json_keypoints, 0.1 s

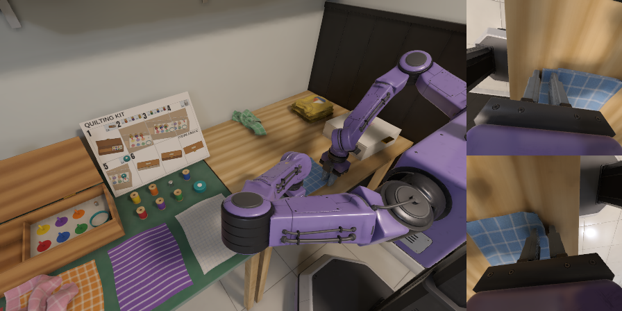R 340 1 14, 1 0 -100, -100 0 -1, 21. L 338 226 13, 0 0 -100, 100 0 0, 21. Base. Camera 11 646 717, 63 -39 -67, -54 -84 -2
{"right": {"points": [338.8, 0.8, 133.5, 360.2, 1.2, 13.7, 319.1, 1.1, 13.4]}, "left": {"points": [337.8, 226.0, 133.5, 358.8, 226.5, 13.5, 317.7, 226.3, 13.4]}, "base": [0.0, 0.0, 0.000]}

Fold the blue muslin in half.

{"right": {"points": [344.9, 1.4, 131.5, 362.0, 1.4, 11.4, 326.8, 1.3, 11.5]}, "left": {"points": [343.3, 226.8, 132.4, 360.5, 226.8, 12.3, 325.4, 226.6, 12.4]}, "base": [0.1, 0.0, 0.000]}
